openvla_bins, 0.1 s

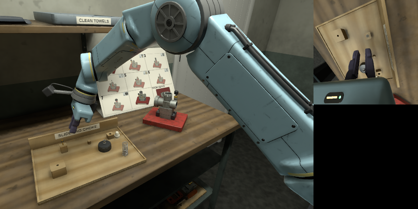R -258 65 589, -42 89 20, -46 -40 80, 15. Base. Camera 420, 6 -91 -42

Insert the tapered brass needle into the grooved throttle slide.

123 132 129 127 130 129 52 128 128 128
